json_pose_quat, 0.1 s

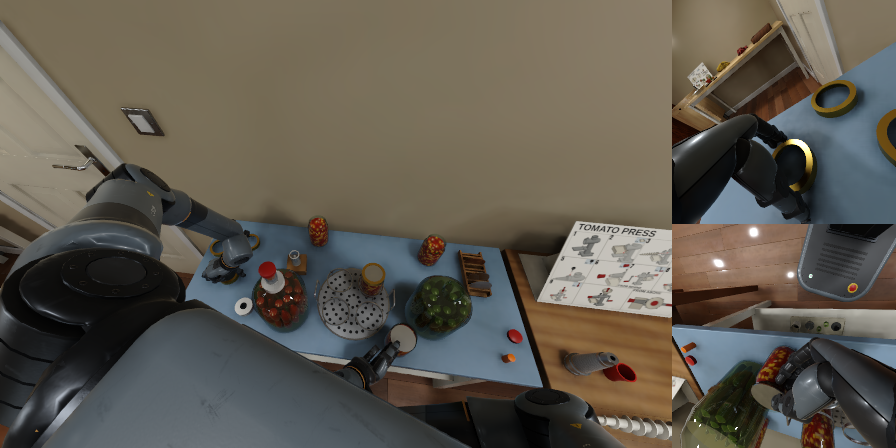R 293 -56 124, 92 -39 -9, -10 0 -99, 14, tips 17 31 123, 25 62 124, 6 62 124, -13 42 62. L 297 551 16, 0 0 -100, 47 -88 0, 89, tips 17 7 124, 28 -98 126, 6 -100 124, -13 -40 66. Base. Head 25 53. Camera 117 31 834, 55 25 -80, 42 -91 0
{"right": {"position": [0.293, -0.056, 0.124], "rotation": [0.358, -0.420, 0.608, -0.571], "gripper": 0.014, "thumb": [0.017, 0.031, 0.123], "index": [0.025, 0.062, 0.124], "middle": [0.006, 0.062, 0.124], "ring": [-0.013, 0.042, 0.062]}, "left": {"position": [0.297, 0.551, 0.016], "rotation": [0.000, 0.970, 0.244, 0.002], "gripper": 0.089, "thumb": [0.017, 0.007, 0.124], "index": [0.028, -0.098, 0.126], "middle": [0.006, -0.100, 0.124], "ring": [-0.013, -0.040, 0.066]}, "base": [0.000, 0.000, 0.000], "head": [0.435, 0.926]}

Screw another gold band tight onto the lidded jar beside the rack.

{"right": {"position": [0.289, -0.054, 0.124], "gripper": 0.015, "thumb": [0.017, 0.030, 0.123], "middle": [0.006, 0.063, 0.124], "ring": [-0.013, 0.041, 0.066]}, "left": {"position": [0.297, 0.551, 0.015], "rotation": [0.002, 0.970, 0.244, 0.003], "index": [0.028, -0.102, 0.124], "middle": [0.006, -0.099, 0.124]}}
